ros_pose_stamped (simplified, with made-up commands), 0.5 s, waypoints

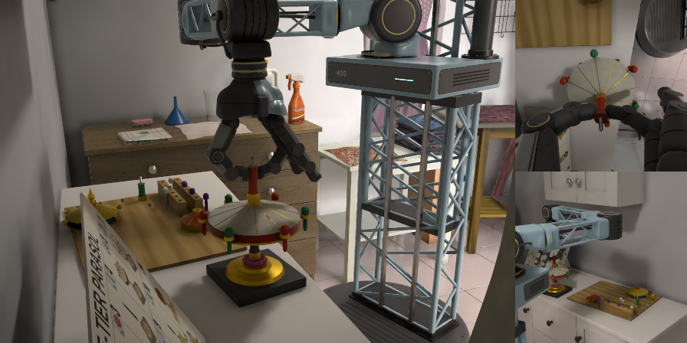R 692 218 1004, 0 1 -100, -96 29 0, 11, tips 0 -19 157, 30 103 173, 0 16 159, -30 108 170. Base. Camera 1204 899 1283, -58 -76 -30, -79 61 -2
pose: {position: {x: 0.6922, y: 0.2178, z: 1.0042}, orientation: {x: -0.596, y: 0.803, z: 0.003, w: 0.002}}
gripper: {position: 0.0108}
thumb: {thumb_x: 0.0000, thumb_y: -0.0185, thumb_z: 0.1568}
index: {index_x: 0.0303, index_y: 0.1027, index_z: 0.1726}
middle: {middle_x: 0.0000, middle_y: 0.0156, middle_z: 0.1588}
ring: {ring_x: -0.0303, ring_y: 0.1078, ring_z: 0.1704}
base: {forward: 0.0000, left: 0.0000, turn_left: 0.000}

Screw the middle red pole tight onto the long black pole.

pose: {position: {x: 0.6944, y: 0.2203, z: 1.0030}, orientation: {x: -0.228, y: 0.974, z: 0.005, w: 0.000}}
gripper: {position: 0.0000}
thumb: {thumb_x: 0.0000, thumb_y: -0.0142, thumb_z: 0.1539}
index: {index_x: 0.0303, index_y: 0.0952, index_z: 0.1760}
middle: {middle_x: 0.0000, middle_y: 0.0046, middle_z: 0.1536}
ring: {ring_x: -0.0303, ring_y: 0.1084, ring_z: 0.1704}
